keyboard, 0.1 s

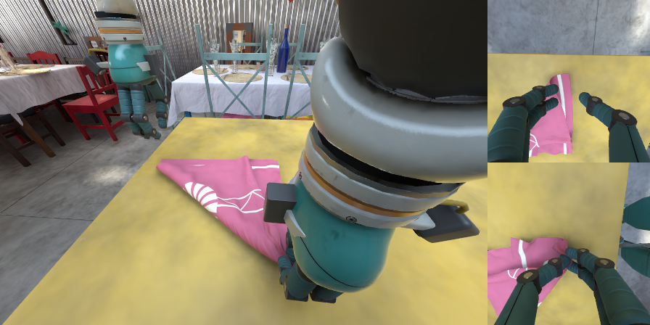R 61 213 83, 0 99 10, -9 10 -99, 0, tips 0 -6 145, 12 3 147, -12 3 147. L -190 157 326, 0 100 0, 10 0 100, 31, tips 0 24 146, 12 -23 147, -12 -23 147. Base. Head 0 38. Camera 1054, 0 62 79, 100 0 0

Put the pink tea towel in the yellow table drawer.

R> s1 thumb 0 -3 2 index 0 2 1 middle 0 2 1
